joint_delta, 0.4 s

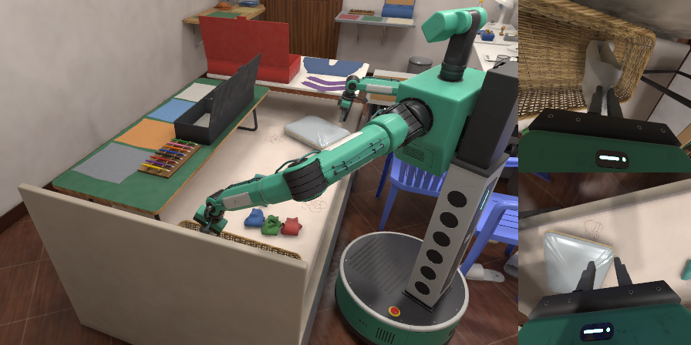R joints 54 44 -59 85 63 -83 7, 664 -306 232, 13 7 -99, -45 89 0, 36. L joints 33 87 -68 77 90 -30 -72, 478 756 173, 40 13 -91, 81 40 42, 10. Torso joints 548. Base. Camera -406 1269 1150, 61 -55 -57, -67 -75 0

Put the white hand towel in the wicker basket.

L489505492513482524524497
